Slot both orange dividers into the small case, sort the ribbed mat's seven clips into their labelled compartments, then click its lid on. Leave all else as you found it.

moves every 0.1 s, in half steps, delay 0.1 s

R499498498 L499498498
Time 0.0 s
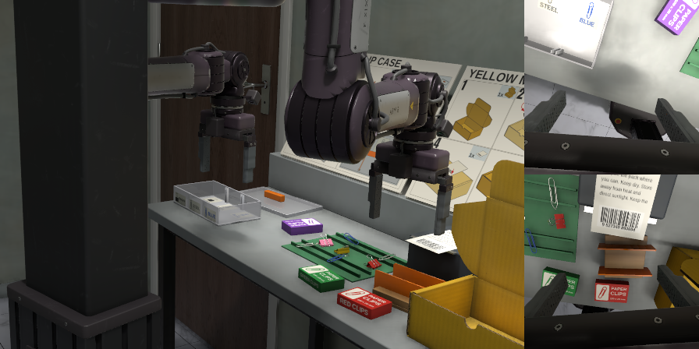C514 R559588529500600500576500435110e518532448 L481588599500600500576500435110e433532522

B501502500
B502507502
B505514503
B507521504
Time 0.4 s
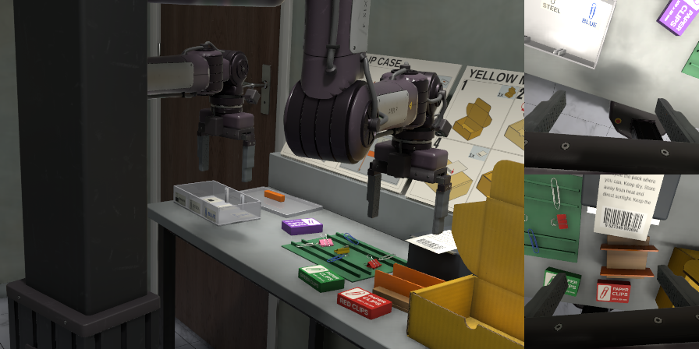C514 R558588531500600500577500436110e517532450 L479588601500600500577500436110e432532523

B510528506
B512534508
B513540509
B515545510
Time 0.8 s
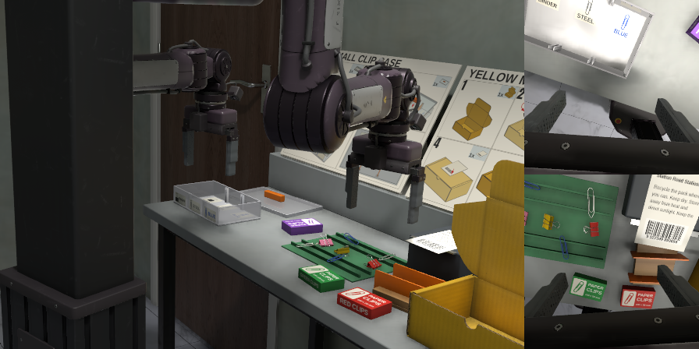C514 R549588545500600500578500437110e511532462 L469588614500600500578500437110e425532534

B517550510
B518553511
B518556512
B519559513
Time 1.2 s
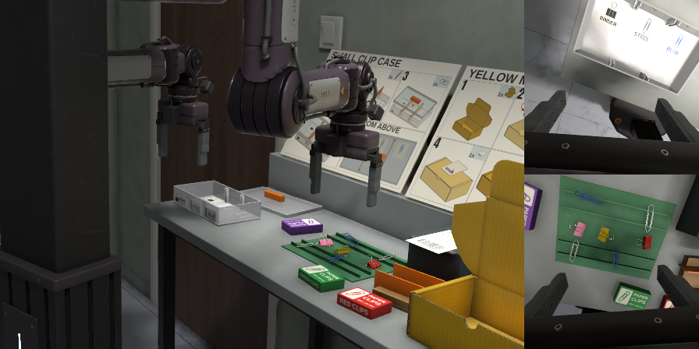C514 R534588568500600500580500440110e499532482 L452588634500600500580500440110e411532552

B520561513
B520562514
B520563514
B521562513
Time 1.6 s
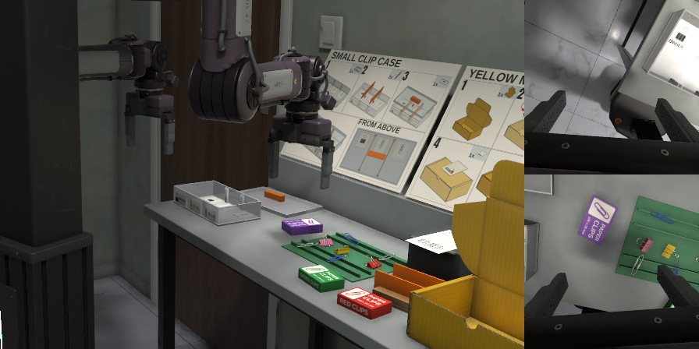C514 R512588599500600500583500444110e480532515 L427588661500600500583500444110e387532579

B520560513
R501500497 B519557512
B518554512
B517551511
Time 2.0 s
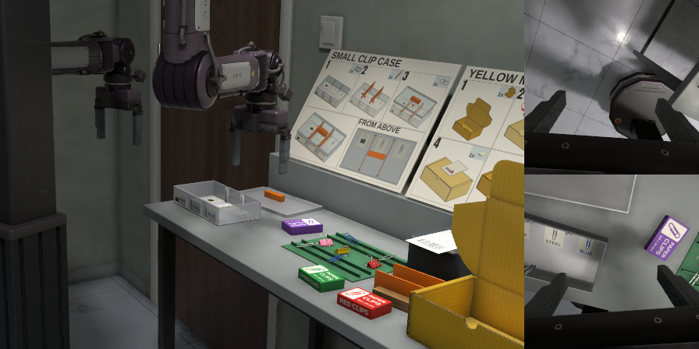C514 R495588622500600500584500446110e467532533 L407588681500600500584500446110e373532595

B516546510
B514541509
B512536508
B510530506
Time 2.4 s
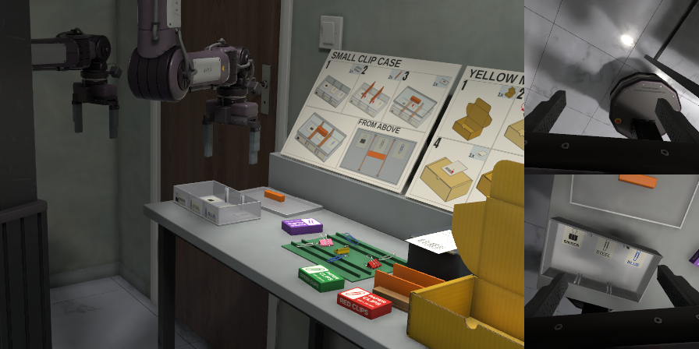C514 R479588641500600500586500449110e454532552 L390588697500600500586500449110e358532611

B508523505
B505516504
B503510502
hold
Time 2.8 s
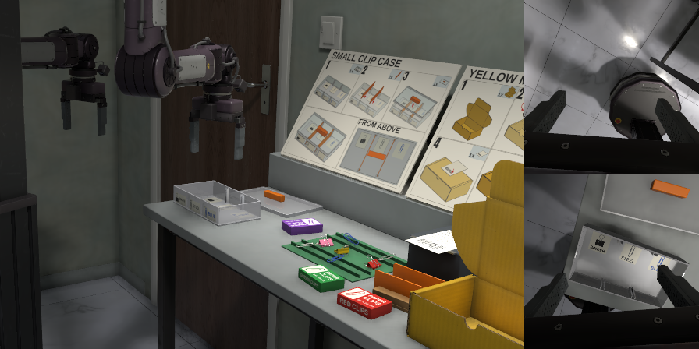C514 R472588649500600500587500450110e447532561 L382588704500600500587500450110e350532619

hold
R519504479502510499460
R537508459502520499460
R550512443502528499460
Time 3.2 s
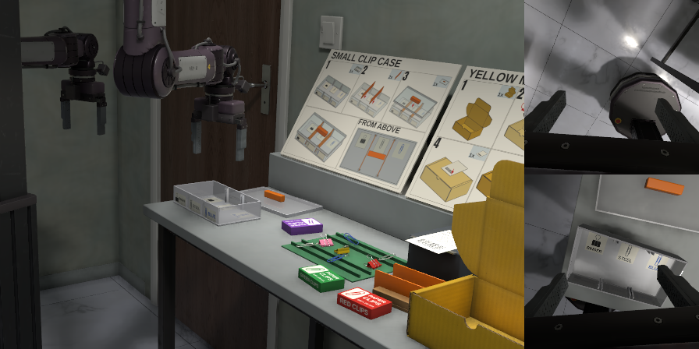C514 R475589646500600500584500446110e446532561 L382588704500600500587500450110e349532619

R557514435502534499500
R561516431503536496500
R562516428503536496460
R565516429501536497460
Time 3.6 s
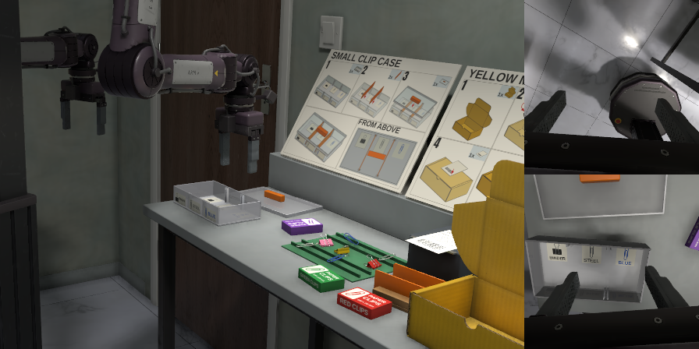C514 R487592632502600502567500426073e441531554 L382588704500600500587500450110e349532620

R563516430501536497460
R562514428501536497460
R560514424501536497500
R559514423500536496500
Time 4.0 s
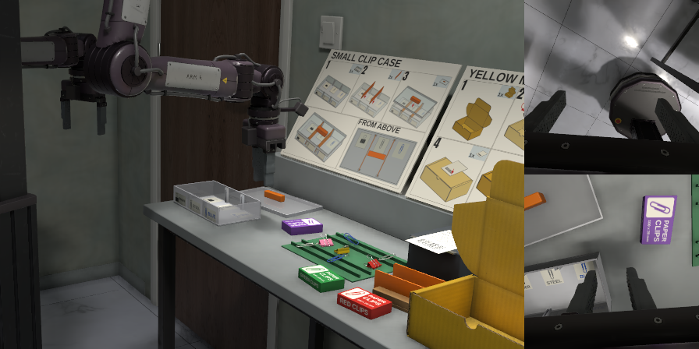C514 R502596616504600502544500410029e436530552 L382588704500600500587500450110e349532620

R560512420500536496500
R559510418500536496500
R558510416500536496500
R556510413500536496500
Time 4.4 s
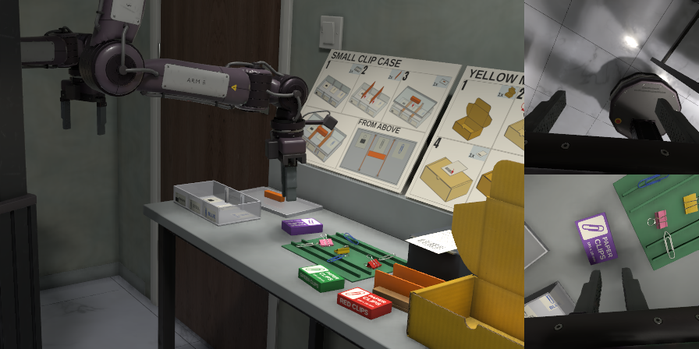C514 R515599598507600501517500401025e433530554 L382588704500600500587500450110e349532620

R556508411501536497500
R555506409500534496500
R552504408498534496500
R550502405498534496500
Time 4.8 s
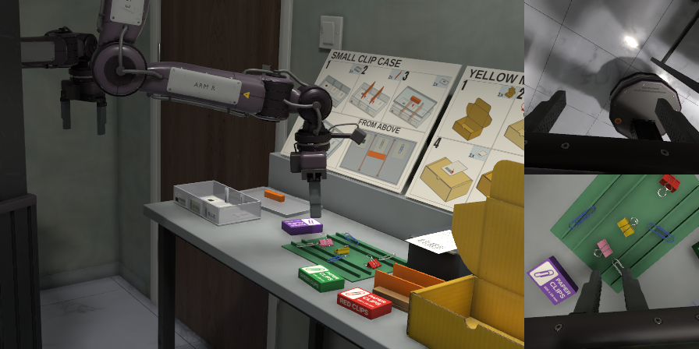C514 R527601578509600499490500401025e434531560 L382588704500600500587500450110e349532620

R547502404498534496500
R546502405498532496500
R546502405498532496500
R545500403498532496500
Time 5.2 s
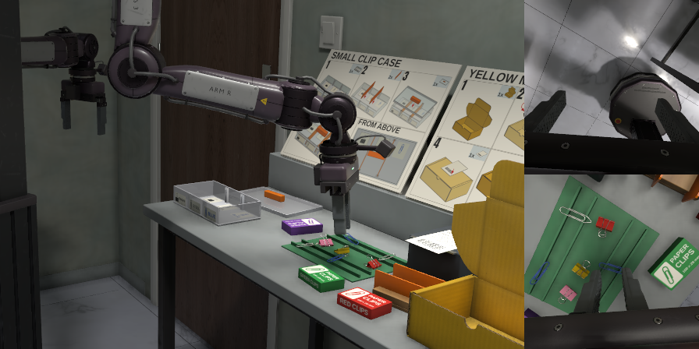C514 R540602554511599495462500408025e445532562 L382588704500600500587500450110e349532620

R545500403499532498500
R543500404499532498500
R543500404498530496500
R542500407496530497500
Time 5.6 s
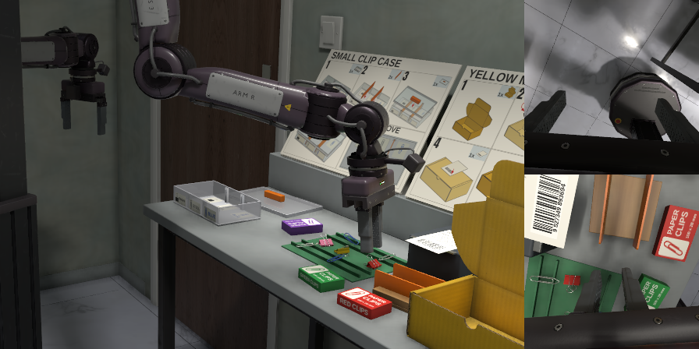C514 R548602536510599493443500418025e455531561 L382588704500600500587500450110e349532620

R539500413496530497500
R531498433498522496500
R518498457499514498500
R505498479
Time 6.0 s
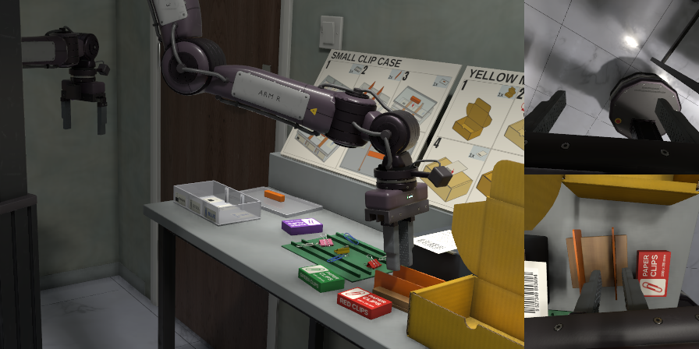C514 R557603518510599489427500431025e469528555 L382588704500600500587500450110e349532620

R499496494
hold
hold
hold
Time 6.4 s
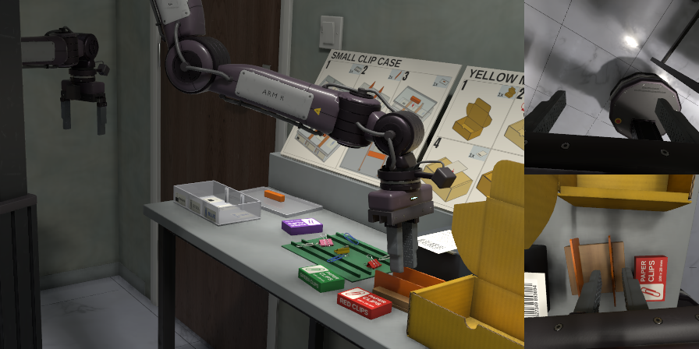C514 R557603517510599489427500432025e470527554 L382588704500600500587500450110e349532620

hold
R496498500
hold
hold
hold
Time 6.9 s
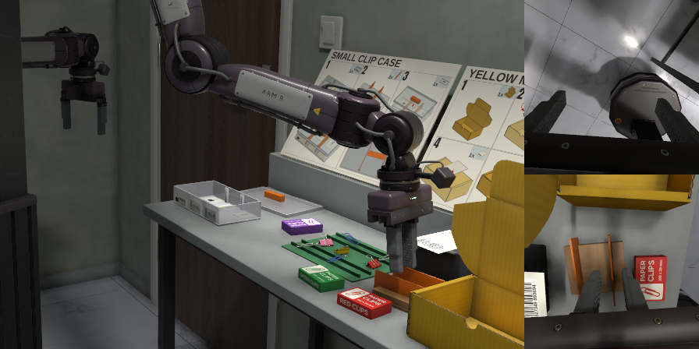C514 R557603517510599489427500432025e469528554 L382588704500600500587500450110e349532620

R496514500500502500500
R494530501
R495534503
R498526501
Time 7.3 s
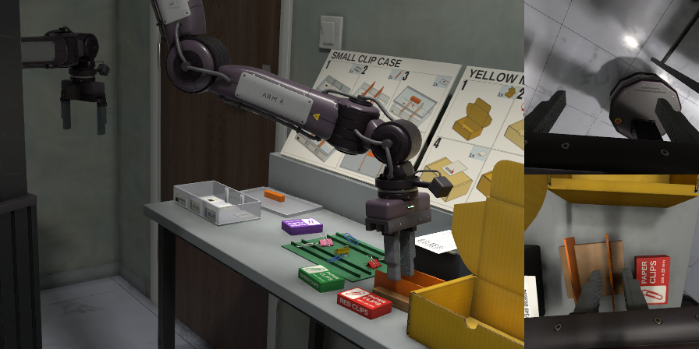C514 R556607517510599489426499432025e470527554 L382588704500600500587500450110e349532620

R497514499
hold
hold
R498498501500500500475
hold
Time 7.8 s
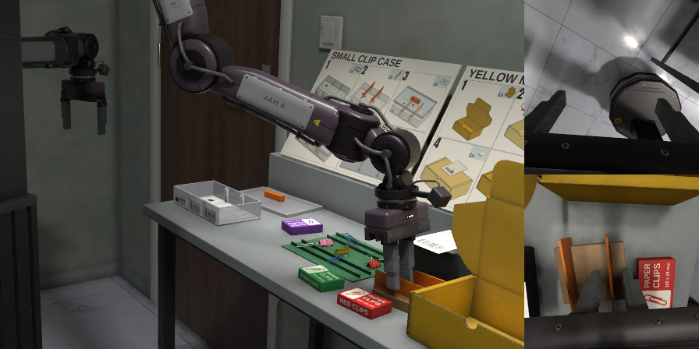C514 R556610517510599489426500432025e471527554 L382588704500600500587500450110e349532620

hold
hold
hold
hold
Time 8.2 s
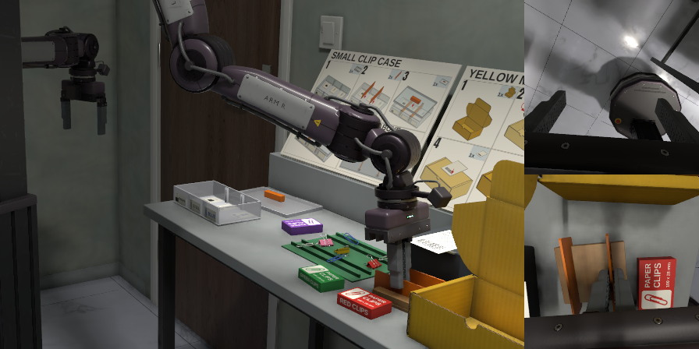C514 R557610518510599489426499432002e471527554 L382588704500600500587500450110e349532620

hold
hold
R497468499
R496440500
R489428510500498500500
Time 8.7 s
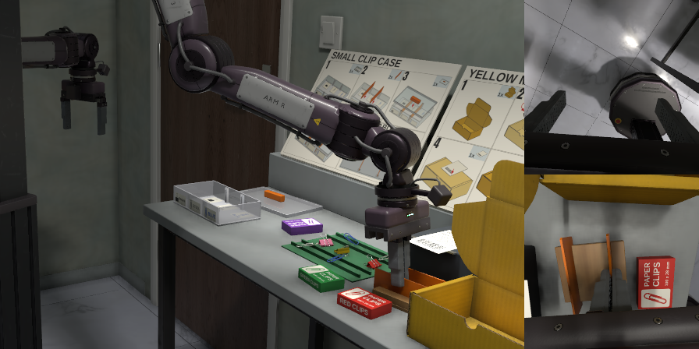C514 R557606518510599489426500432001e469528555 L382588704500600500587500450110e349532620

R483430524500494500500
R467454550500486500500
R453480576500478500500
R445494591500476500500
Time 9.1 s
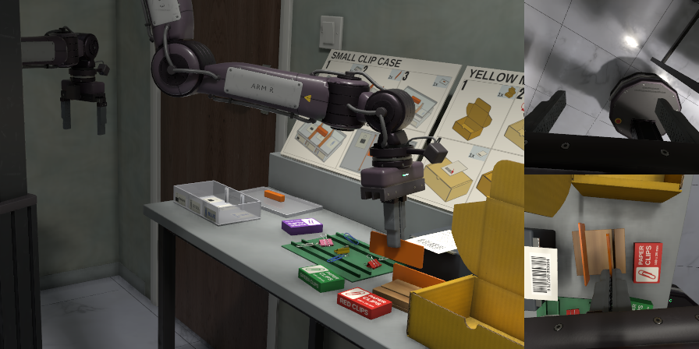C514 R553594524511599489430500428001e461530556 L382588704500600500587500450110e349532620

R443498594500474500500
R443500594501474502500
R445500594503474501500
R442500593502474499500
